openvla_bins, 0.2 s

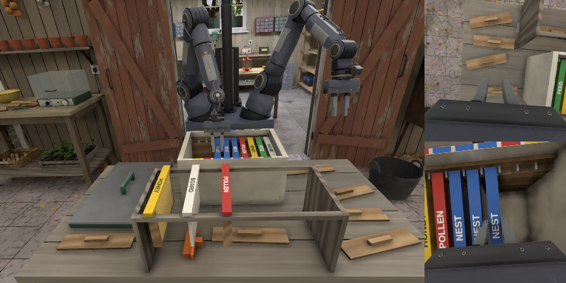R 24 32 987, 3 99 10, -100 3 5, 24. L 479 -108 865, 4 98 18, -100 3 5, 27. Base. Camera 639, -5 -90 -43

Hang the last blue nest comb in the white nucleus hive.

128 128 128 128 128 128 91 128 128 128 128 128 128 63 128 128 128
